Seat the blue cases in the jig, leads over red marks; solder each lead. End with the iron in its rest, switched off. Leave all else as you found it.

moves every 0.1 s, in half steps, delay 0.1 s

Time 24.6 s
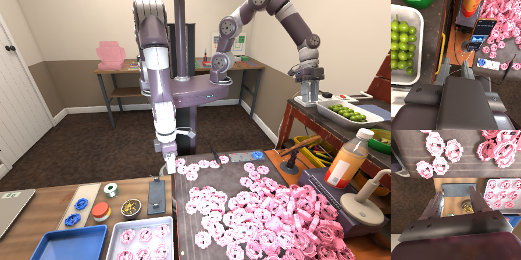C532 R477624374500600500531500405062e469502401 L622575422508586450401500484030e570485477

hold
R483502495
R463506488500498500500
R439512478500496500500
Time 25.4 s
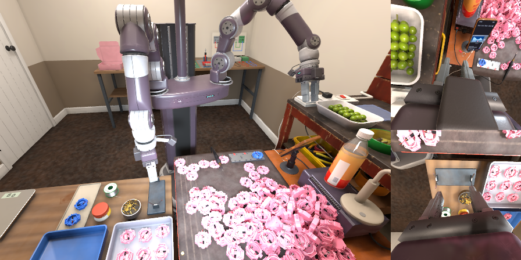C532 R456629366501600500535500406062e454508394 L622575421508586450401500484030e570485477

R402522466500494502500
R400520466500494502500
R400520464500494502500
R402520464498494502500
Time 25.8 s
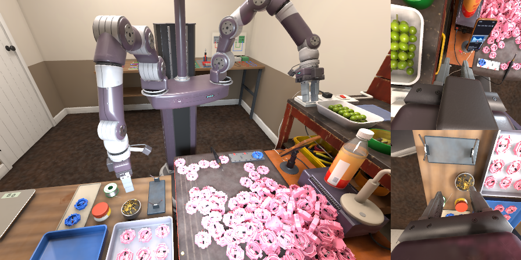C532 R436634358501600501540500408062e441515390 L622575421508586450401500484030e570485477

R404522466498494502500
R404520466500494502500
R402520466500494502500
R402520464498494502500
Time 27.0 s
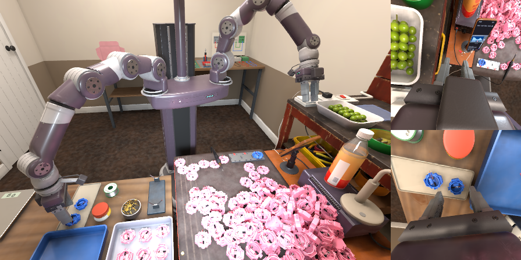C532 R390652341500600500548500412062e415547386 L622575421508587450401500484030e570485477

R502500502
hold
R500498502500500500500
hold
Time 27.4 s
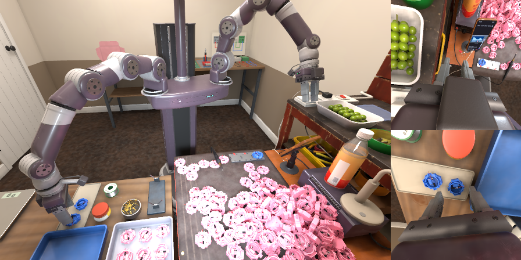C532 R390652341500600500548500412062e415547386 L622575421508586450401500484030e570485477

hold
hold
hold
R502498502
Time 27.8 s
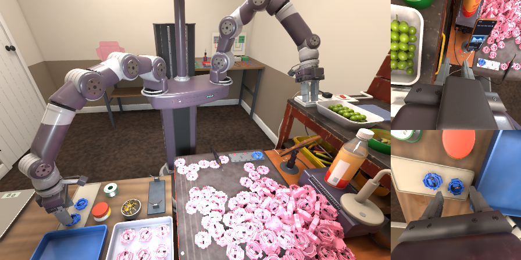C532 R390652341500600500548500412062e415548386 L622575421508587450401500484030e570485477

R504498503
hold
hold
hold
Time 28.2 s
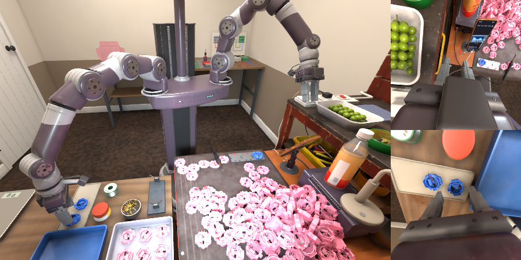C532 R390652341500600500548500412062e415547386 L622575421508587450401500484030e570485477

R500508502500500500497
R500522502
R500532502500502500497
R500534500
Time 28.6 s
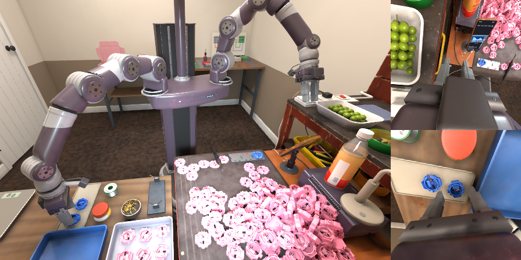C532 R390656341500600500548500412056e415552386 L622575421508586450401500484030e570485477

R500526502
R500514502
hold
hold
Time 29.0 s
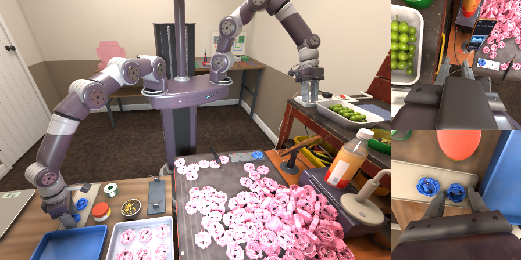C532 R390660341500600500548500412056e415556386 L622575421508586450401500484030e570485477

R500498502500500500497
hold
R500498502500500500497
hold
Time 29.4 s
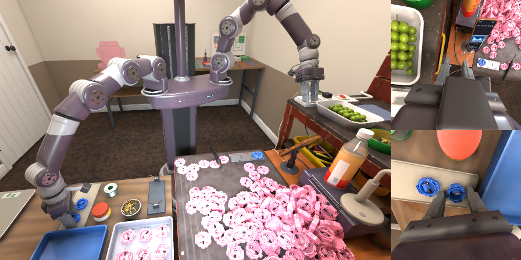C532 R390661341500600500548500412050e415556386 L622575421508587450401500484030e570485477

R502498500498500500497
hold
R502498502500500500497
hold
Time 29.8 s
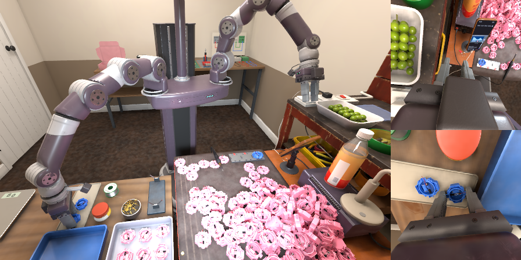C532 R390661341500600500548500412047e415556386 L622575421508586450401500484030e570485477

R500496502500500500497
hold
hold
hold
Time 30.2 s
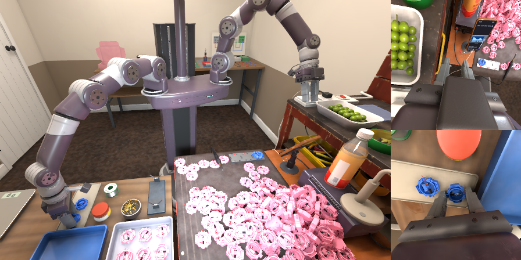C532 R390660341500600500548500412046e415556386 L622575421508587450401500484030e570485477

R502480502
R504458503500498500500
R517434507500492500500
R536422516500484500500
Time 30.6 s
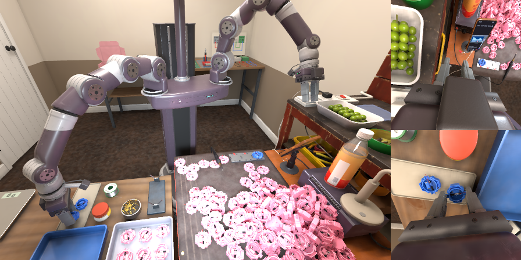C532 R391653341500600500550500413046e415548386 L622575421508587451401500484030e570485477

R559432526500474500500
R576454530502466500500
R582472531502462500500
R582478531500462500500
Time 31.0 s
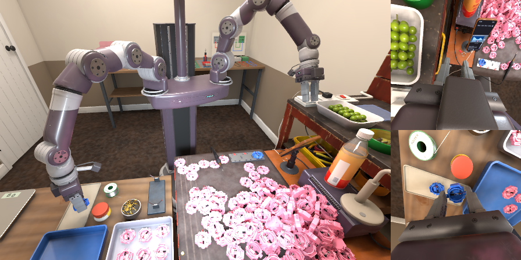C532 R406643347499600500568500427046e423530387 L622575421508587450401500484030e570485477

R582478533500462498500
R584476534502462498500
R584476532502462500500
R584478532500462500500
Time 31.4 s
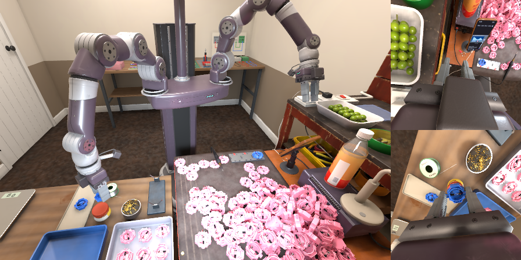C532 R423638353499600500585500448046e433521389 L622575421508587451401500484030e570485477

R582480533500462498500
R584478534502460498500
R582478531502462498500
R582478533500462498500
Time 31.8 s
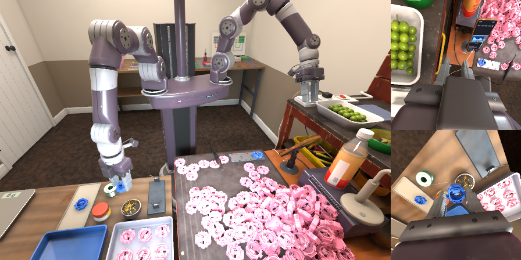C532 R440633360500600500596500473046e444513391 L622575421508587451401500484030e570485477

R582478533500462498500
R584480534502462500500
R584482534502462500500
R582484531500462498500
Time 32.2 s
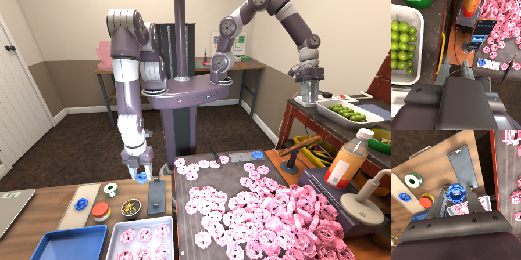C532 R455630366499600500600501497046e453509394 L622575422508587450401500484030e570485477

R584486532500462498500
R584488534500462498500
R582490533500460498500
R582492533502462498500
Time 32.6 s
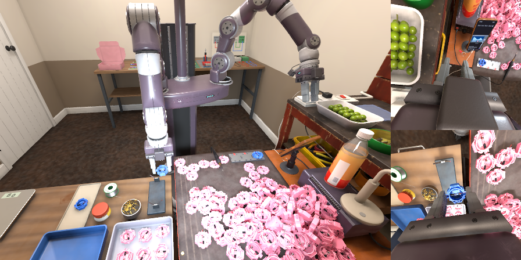C532 R474627373500600499596501528046e467505400 L622575422508587450401500484030e570485477

R582494531502462500500
R582496531500462500500
R584498532500462498500
R584500534500462498500
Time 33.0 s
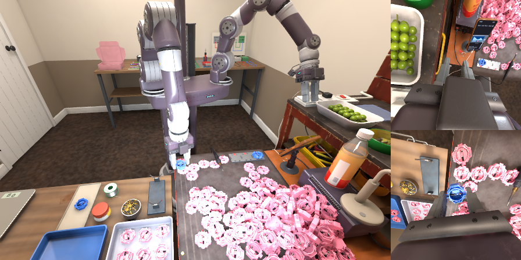C532 R491626379499600500585501553046e478504405 L622575422508587450401500484030e570485477

R582500533500462498500
R582500533500462498500
R582500533500462498500
R582500531500462498500
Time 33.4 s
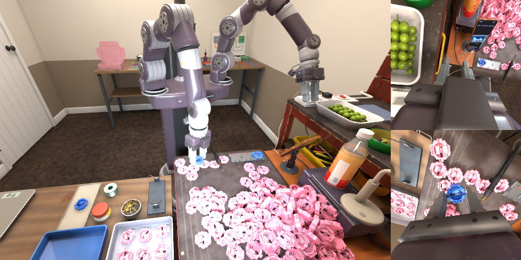C532 R508626386499600499567501574046e489506410 L623575422508587450401500484030e570485477

R582500531502460498500
R582500533502462498500
R582500533500462498500
R582500533500462498500
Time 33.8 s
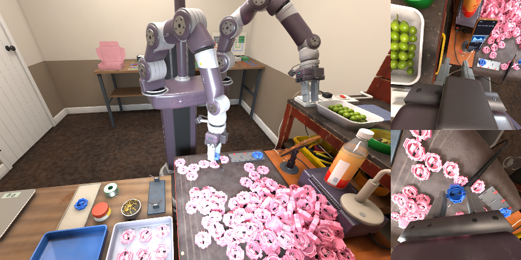C532 R525627392500600500544500590046e499508415 L623575422508587450401500484030e570485477

R580500533500462498500
R582500533500462498500
R582498531500462498500
R580498531500462498500
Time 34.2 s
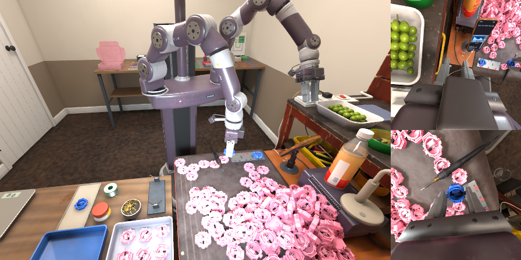C532 R542627399500600500518500598046e508513421 L623575422508586450401500484030e570485477

R580500533500462500500
R578502533500462498500
R563518526500470498500
R544532517500478498500
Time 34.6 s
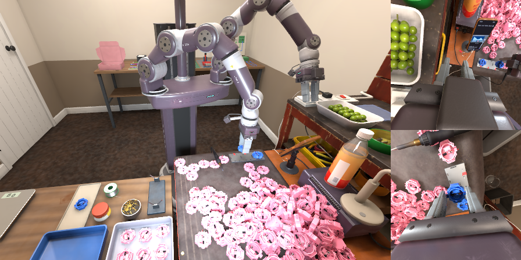C532 R558628405499600500492500600046e515519425 L623575422508586450401500484030e570485477

R523532510500488498500
R508522503
R500510502
hold
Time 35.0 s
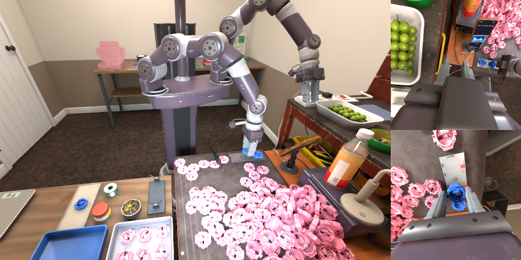C532 R561634406500600500487500599046e518525426 L623575422508586450401500484030e570485477

hold
hold
hold
hold
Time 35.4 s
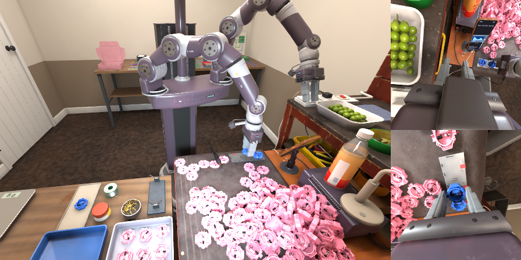C532 R561634406500600500487500599046e518525426 L623575422508586450401500484030e570485477

R496500499
hold
hold
hold
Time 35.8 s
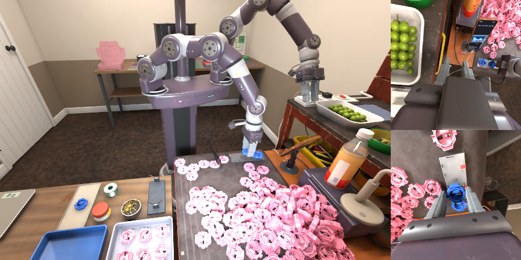C532 R561634406500600500487500599046e518525425 L623575422508586450401500484030e570485477

hold
hold
hold
hold
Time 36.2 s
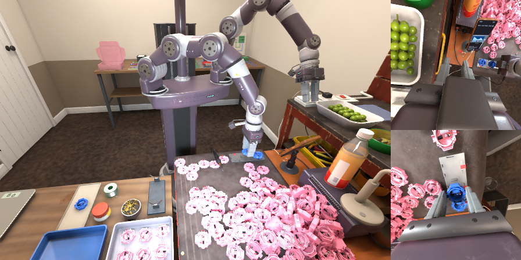C532 R561634406500600500487500599046e518525425 L623575422508586450401500484030e570485477

hold
R496504501499500504500
R496512501499500508500
R498518502498500512500
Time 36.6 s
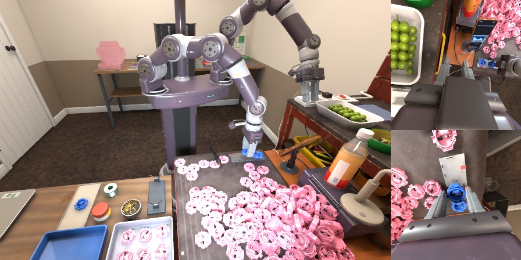C532 R561635406497600500487500599046e519527426 L623575422508586450401500484030e570485477

R498520502498500512500
R498516502
R498512502
R500506498498500500500
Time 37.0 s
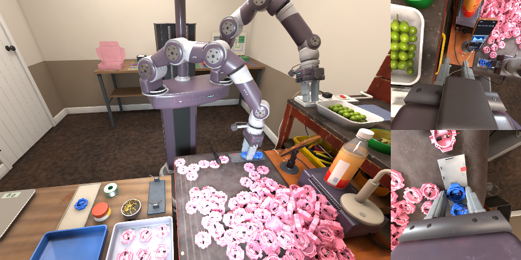C532 R561639406492600499487500599046e521531426 L623575422508586450401500484030e570485477

R503502496
R505500497500500498500
R504500499501500494500
R502502500502500488500
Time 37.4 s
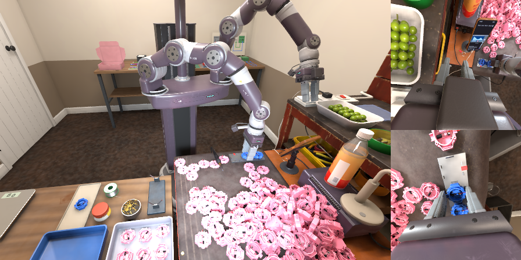C532 R562640406493600499487500599046e521532426 L622575422508586450401500484030e570485477

R500504500503500484509
R498502500
R496500499499500496500
hold
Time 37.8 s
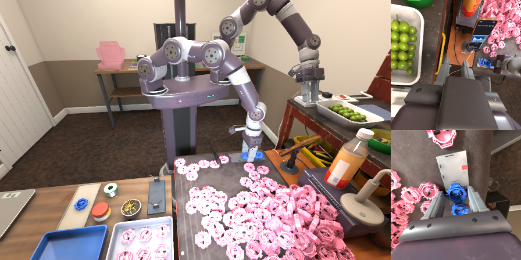C532 R562640406500600500487500599055e520530425 L623576421508587450401500484030e570485477

hold
R498498502
hold
hold
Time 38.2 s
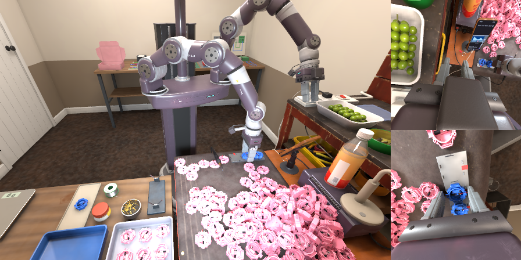C532 R562640406500600500487500599055e520530425 L623575422508586450401500484030e570485477

R498480502
R494458501
R480436497500504500500
R461426490500508500507
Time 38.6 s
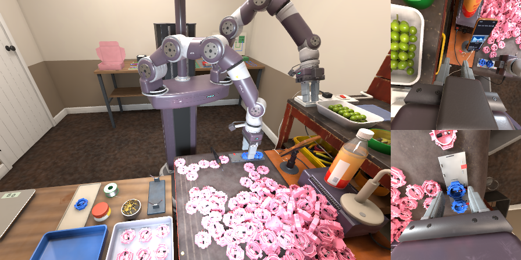C532 R560633406500600500488500599055e517523425 L623576422508586450401500484030e570485477

R432444481500514500500
R407472473502518500500
R393492471502522502500
R391498470500522502500
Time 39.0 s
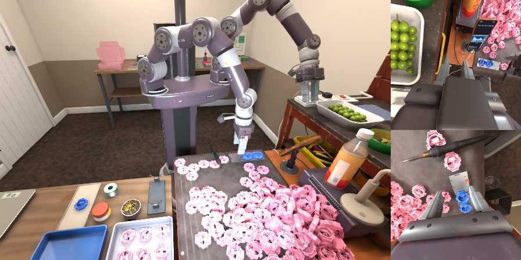C532 R543625401501600500500500600062e507511422 L622575422508586450401500484030e570485477

R391500470500520502500
R391500470500520502500
R390502468500522502500
R392502468500522500500
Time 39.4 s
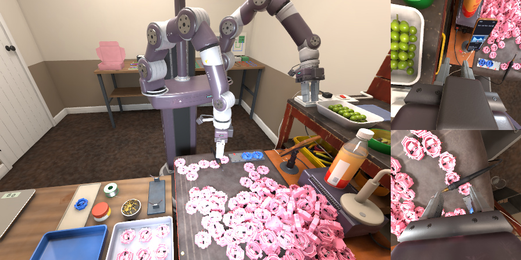C532 R524625395500600500513500599062e499507418 L623575422508586450401500484030e570485477

R390500468500522502500e447482463 Le500502500
R389500470500522502500
R391502470500522502500
R391502470500520502500
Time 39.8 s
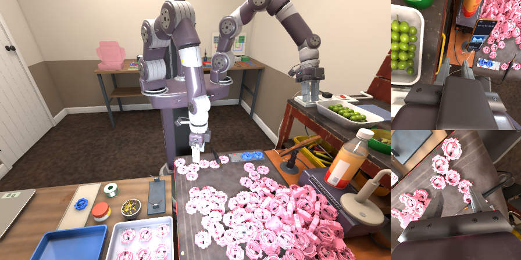C532 R499626388501600500530499595062e484503409 L623575422508586450401500484030e570485477

R391504470500520502500
R391506470500522502500
R390506468498522502500
R391508470498520502500
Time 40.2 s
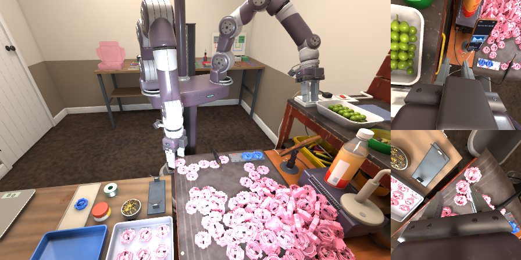C532 R480626382501600500543499590062e473502404 L622575422508586450401500484030e570485477

R391512470500520502500
R391514470500522502500
R391516470500522502500
R391518472500522502500
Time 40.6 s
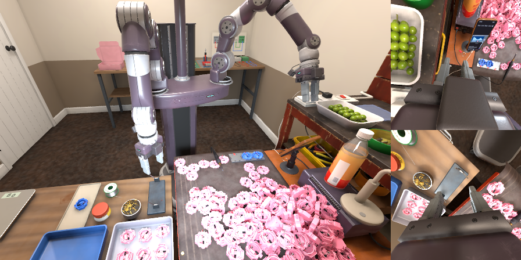C532 R455630375501600500558499582062e454505398 L622575422508586450401500484030e570485477

R391520470500522502500
R393522471499520504500
R393524471499520504500
R395522473500520502500
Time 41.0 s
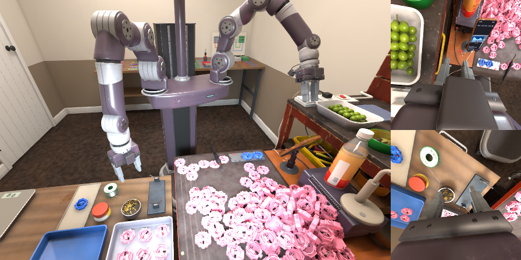C532 R434634369501600501569499572062e439512394 L622575421508586450401500484030e570485477

R393524473498522502500
R393524473498522502500
R393524473500520502500
R393522471500520502500
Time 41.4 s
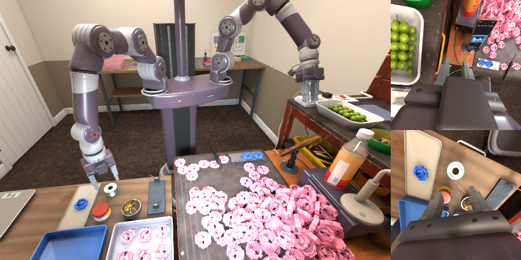C532 R412640363501600500579499561062e424520393 L622575421508586450401500484030e570485477

R395524473500522502500
R401526474500520502500
R422536479500516502500
R447544487498510502500
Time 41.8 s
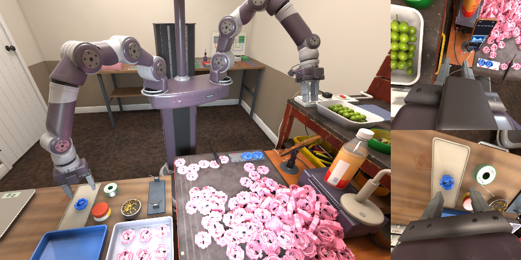C532 R394645358501600501586499551062e415528392 L622575421508586450401500484030e570485477

R474538496
R490522498497502504500
R498508500
R500502502
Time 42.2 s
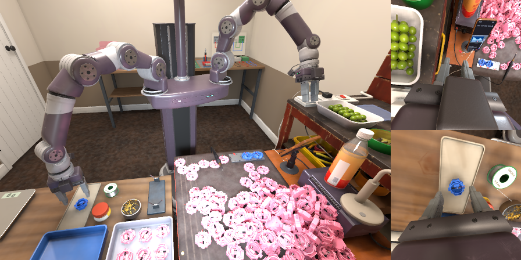C532 R389652357500600500588500548062e411538392 L622575421508587450401500484030e570485477

R500500502500500500500
R500498502
hold
hold
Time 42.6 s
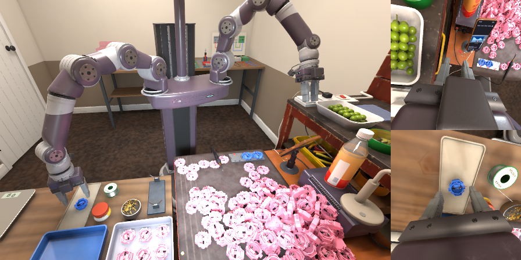C532 R389652357500600500588500548062e411538392 L622575421508587450401500484030e570485477

hold
R502498502
R504498503
hold
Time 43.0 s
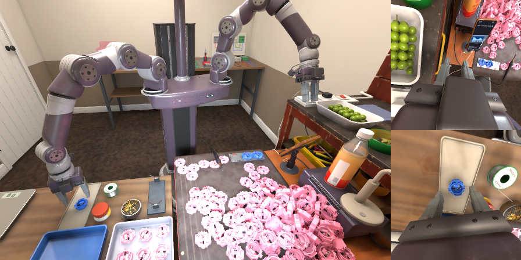C532 R389652357500600500588500548062e411538391 L622575421508586450401500484030e570485477

R502496502
hold
hold
R500510500500500500497
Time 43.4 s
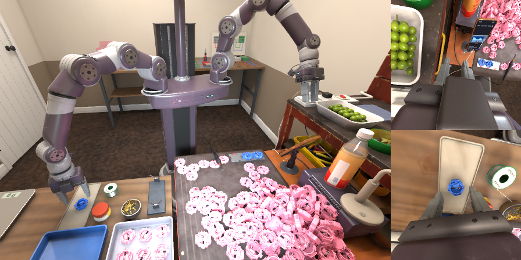C532 R389652357500600500588500548062e411538391 L622575421508586450401500484030e570485477

R500522500
R502532500500502500497
R502534500500502500497
R502526500
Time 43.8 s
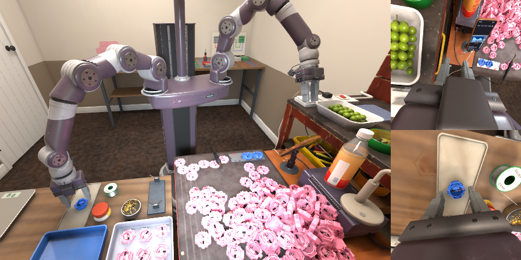C532 R390657356500600500588500547056e411542391 L622575421508587450401500484030e570485477

R500514500
hold
hold
R500498502498500500497
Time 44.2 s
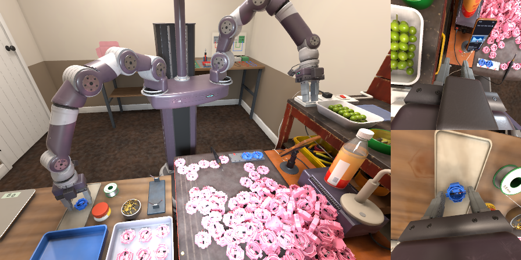C532 R390660356500600500588500547056e411546390 L622575421508586450401500484030e570485477

hold
R500498502500500500497
hold
R502496502500500500497
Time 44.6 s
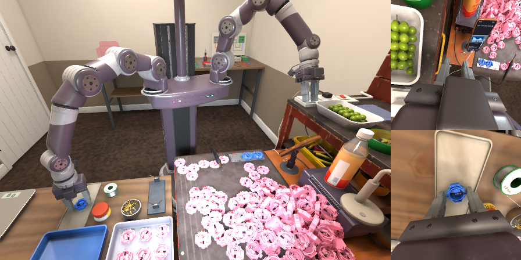C532 R389660356500600500588500547050e411546390 L622575421508587450401500484030e570485477

hold
R500498502500500502497
R500498502
R502498502500500500497
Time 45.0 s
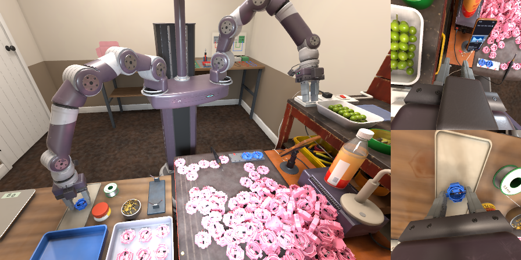C532 R390660356500600500588500547046e411546390 L622575421508586450401500484030e570485477

hold
hold
R500482502 L501512492
R504460503 L503530478
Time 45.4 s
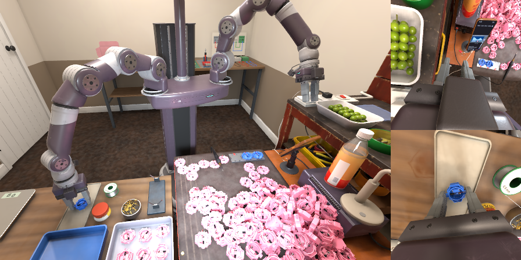C532 R390659356500600500588500547046e411544390 L622576421508587451401500484030e570486477

R519436507500496500500 L506552462500502500500
R539424512500492500500 L506570450
R564432520500486500500 L509580443498502500500
R587450528500480500500 L507582442496502499500
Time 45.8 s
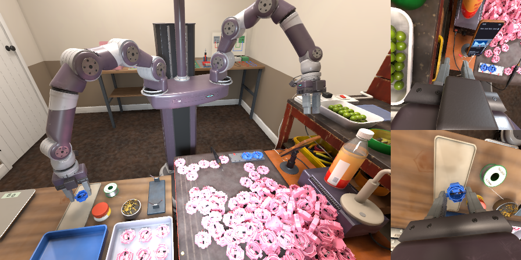C532 R397646358499600500586501552046e416529392 L624590410507587451401500486030e578495468

R598464532500478498500 L507582446494502499500
R600472532500478498500 L506580450494502499500
R602474533502478498500 L505580454492500497500
R602474533502478498500 L505578458490500496500
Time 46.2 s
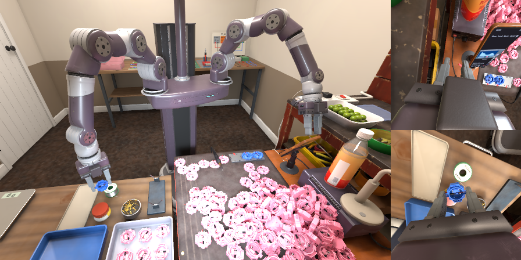C532 R418639365499600500576501565046e429518393 L625608399507585448401500487030e584509459

R602472533500478498500 L504576460488500498500
R602472533500478498500 L504576462488500498500
R602474533500478498500 L503570466488500498500
R602476533502478498500 L503560470490500496500
